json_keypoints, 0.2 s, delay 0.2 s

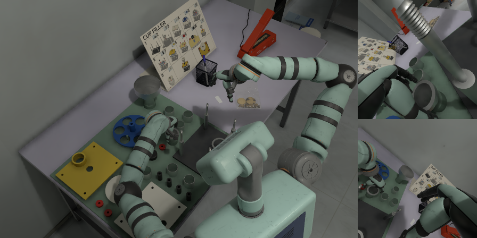R 475 -240 1096, 0 0 -100, 100 0 0, 81, tips 13 -10 103, 18 89 104, 3 90 105. L 602 -107 824, 0 0 -100, -50 87 0, 49, tips 13 3 104, 13 -81 105, 5 -37 62. Base. Camera -124 382 1993, 51 -37 -78, -60 -80 -1
{"right": {"points": [474.8, -239.9, 1216.0, 424.2, -239.8, 1096.1, 524.8, -239.8, 1095.9], "thumb": [12.6, -10.3, 103.3], "index": [17.8, 89.0, 104.3], "middle": [3.4, 89.6, 105.3]}, "left": {"points": [602.0, -107.0, 944.3, 584.8, -77.4, 824.2, 619.2, -137.2, 824.4], "thumb": [13.0, 2.6, 104.3], "index": [13.2, -81.4, 105.1], "middle": [5.1, -36.6, 62.3]}, "base": [0.0, 0.0, 0.000]}

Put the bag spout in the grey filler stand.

{"right": {"points": [474.6, -239.8, 1216.0, 424.3, -239.7, 1096.0, 524.9, -239.7, 1096.0]}, "left": {"points": [601.9, -107.1, 944.3, 588.0, -83.1, 824.2, 615.9, -131.7, 824.4], "thumb": [13.1, -6.5, 104.4], "index": [13.2, -70.9, 105.2], "middle": [5.0, -36.6, 62.0]}}
